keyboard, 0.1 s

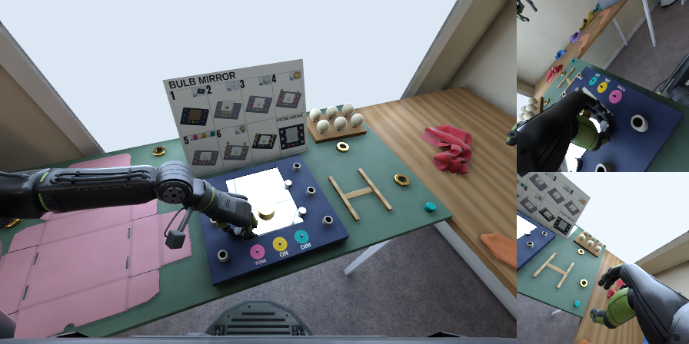R 480 274 264, -1 100 -1, -20 1 98, 45, tips 15 17 124, 24 77 125, 7 77 125, -10 40 66, -22 39 60. L -54 531 227, 0 100 3, -100 0 3, 17, tips 14 -30 124, 24 -60 125, 6 -63 126, -10 -43 56, -22 -42 51. Base. Head 0 52. Camera 578, 0 78 62, 100 0 0

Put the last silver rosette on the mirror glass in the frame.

R> x1 L> r2 z8 thumb 0 3 0 index 0 -3 0 middle 0 -3 0 ring 0 1 1
